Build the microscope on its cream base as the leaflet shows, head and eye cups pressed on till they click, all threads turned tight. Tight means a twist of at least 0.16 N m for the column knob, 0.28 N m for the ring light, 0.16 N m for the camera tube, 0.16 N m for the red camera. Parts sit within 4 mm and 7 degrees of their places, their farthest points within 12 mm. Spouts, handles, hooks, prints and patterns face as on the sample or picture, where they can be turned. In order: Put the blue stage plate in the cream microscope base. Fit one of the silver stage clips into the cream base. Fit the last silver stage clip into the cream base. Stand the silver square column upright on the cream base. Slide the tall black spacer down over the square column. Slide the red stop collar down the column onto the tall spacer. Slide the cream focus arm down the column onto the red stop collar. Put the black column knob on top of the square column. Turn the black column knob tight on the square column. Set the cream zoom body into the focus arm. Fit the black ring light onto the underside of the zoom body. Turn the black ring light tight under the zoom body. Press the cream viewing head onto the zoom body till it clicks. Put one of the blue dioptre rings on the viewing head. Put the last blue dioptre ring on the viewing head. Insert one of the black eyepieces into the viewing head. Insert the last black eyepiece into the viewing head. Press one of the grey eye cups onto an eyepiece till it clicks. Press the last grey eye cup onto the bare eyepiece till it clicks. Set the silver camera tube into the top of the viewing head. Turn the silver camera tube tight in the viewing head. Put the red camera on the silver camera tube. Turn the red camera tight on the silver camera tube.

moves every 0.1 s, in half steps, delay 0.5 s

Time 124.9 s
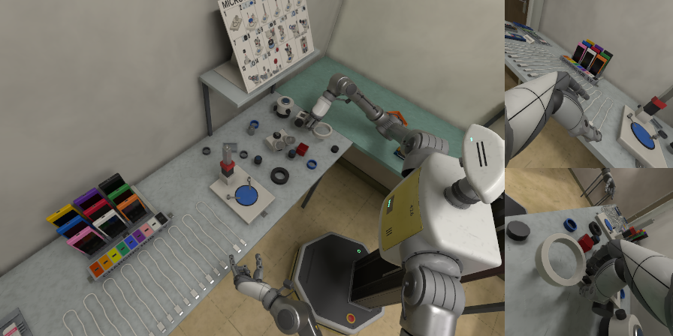C556 R585734470477597512447498415030t515528634i526574635m507574635r489546561e681725461 L505730308489544589599503510055t510498635i516401637m507453579r489457571e588714192

R426450431t501529490 L549504589
R427448430498504504500t501529490 L553496588498498501500r500500501e494554586
R430446430t501528490 L555492587497498500500e489546587
R432444429500504503500t501528490 L558492587497498500500e493542592
R434438432500504503500t501528490 L559494586497500500500e497538594
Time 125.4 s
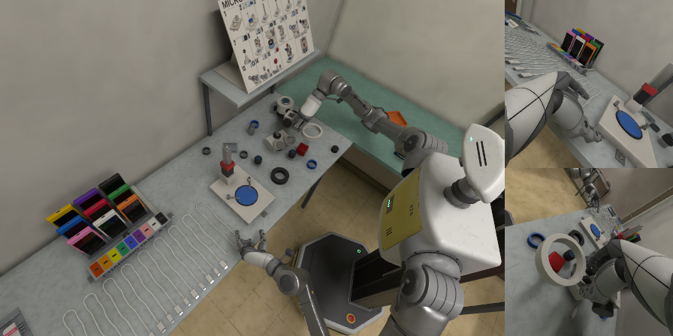C556 R565720453477597512444497417030t515528634i526574635m507574635r489546560e662720467 L511740333488542590599504512056t510498635i516400637m507453579r489456570e584738213

R437434432t501528490 L562498583496500498500e501532593
R438430434499504506500t501528490 L564504582495500496500e506528592
R438428434t501528491 L564506579494502495500e509524589
R438430434500504503500t501528491 L562508573494504495500e511518583
R437434432500504503500t500528491 L558510564494502495500e513514571
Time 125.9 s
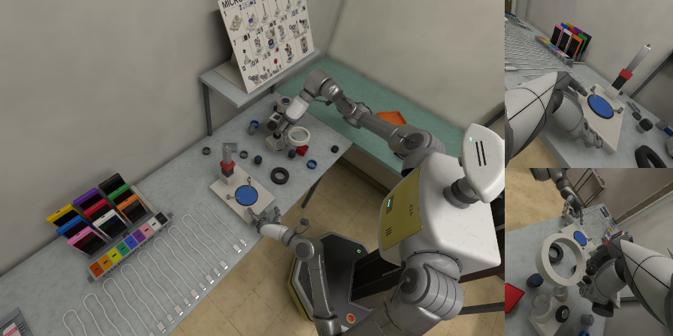C556 R546707435478597513441497419030t515528634i526574635m507574635r489546560e636714468 L526739358485543589599505514064t510504634i516394635m507453580r489456571e583753237

R435442429501504504500t500528490 L546508546496502495500
R432450426501504502500t500528490 L531504529498502497500
R427458423501506502500t500528490e417466443 L514502512
R426466421501506502500t500528491
R423480421500506500500t500528491 L502498496
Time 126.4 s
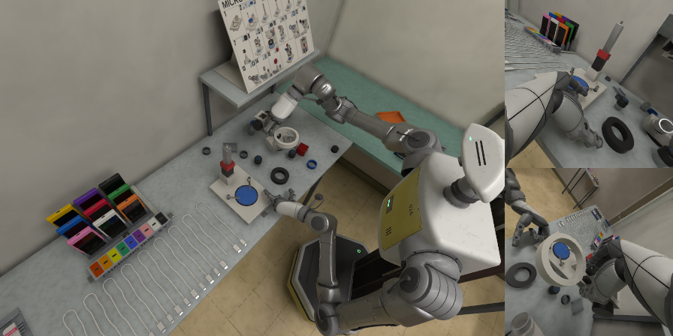C556 R528690418477596513438496421030t515528634i526574635m507574635r489546560e611703463 L542741379487548587599502513064t510504634i516394635m507453580r489456571e586761262

R425490424500506500500t500528491
R440502436500504500500t500528491
R453510450500504500500t500528491
R472512471t500528491 L503498500
R489512486t500528491
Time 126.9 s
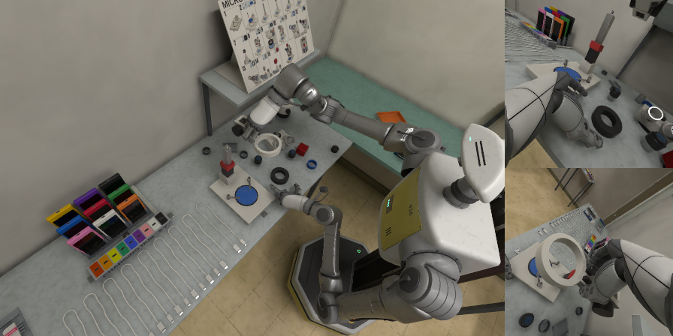C556 R511680401478596515435497424030t515528634i526574635m507574635r489546560e588691449 L548742385488550586599501513064t510504634i516394635m507453580r489456571e589763271

R499506496t500528491
Rt500528491
Rt500529491
Rt500529491
Rt500529491
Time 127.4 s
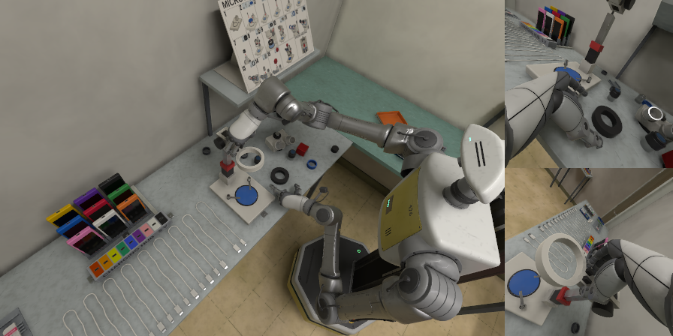C556 R495681386481597515432498427030t515528634i526574635m507574635r489546560e576686436 L548742385489550586599501513064t510504634i516394635m507453580r489456571e589763271

R502498499502500503500t499528490
R503498498504500505500t499529490
R506500498508500507500t499529490
R506500498509500508500t499528491
R506500498508500507500t499528491
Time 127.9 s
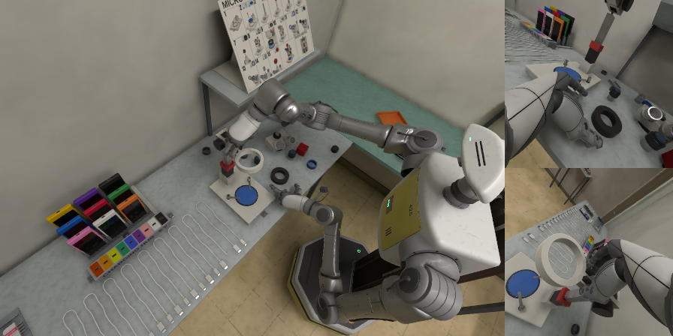C556 R495682385480597515432497427030t515528634i526574635m507574635r489546560e576687436 L548742385489550586599501513064t510504634i516394635m507453580r489456571e589763271

R505498496t499528491
R503498498502500503500t499528490
R503496498t499528490
Rt499528491
Rt499528491
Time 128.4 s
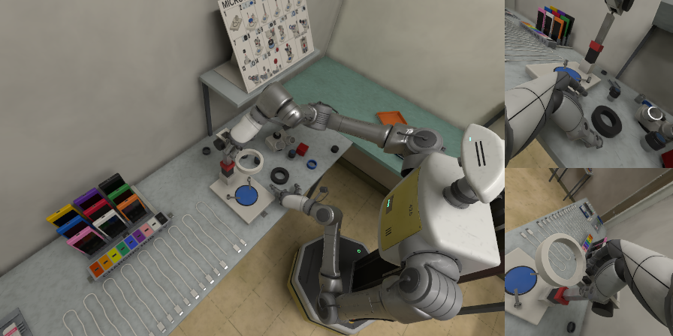C556 R495683386476595520432498427030t515528634i526574635m507574635r489546560e577688437 L548742385489550586599501513064t510504634i516394635m507453580r489456571e589763271

Rt499528491
Rt499528491
Rt499528491
Rt499528491
Rt499528491
Rt498528491
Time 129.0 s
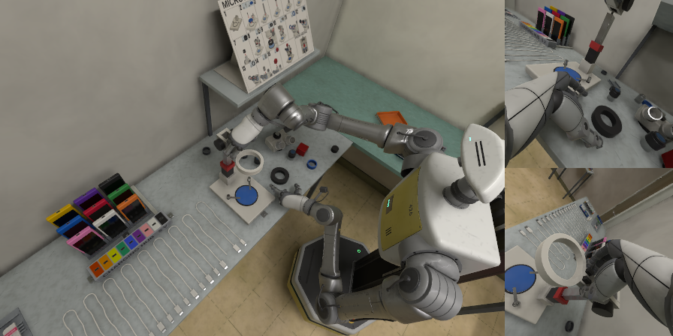C556 R495683386474594521432498427030t515528634i526574635m507574635r489546560e577689437 L548742385489550586599501513064t510504634i516394635m507453580r489456571e589763271

Rt498528491
Rt498528491
Rt498528491
R503494498t498528491
Rt498528491
Rt498528491
R503496498t498528491
Rt498528491
Rt498528491
R503498498t498528491
R503502498t498528491
R503506498502500499500t498528491
R503510498t498528491i498487497
R503512498t498528491
R504510499t497528490
R504508499t497528490
R502506499t497528490
R502504499t497528490
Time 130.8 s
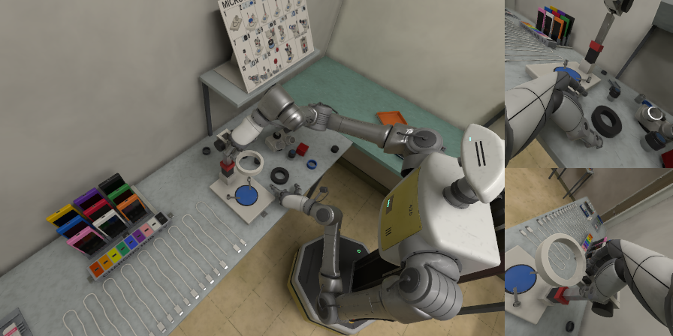C556 R495684385474594522432498427030t515528634i526574635m507574635r489546560e577690437 L548742385489550586599501513064t510504634i516394635m507453580r489456571e589763271

R503500498t497528490
R503498498t497528490
Rt497528491
Rt497528491
Rt497528491
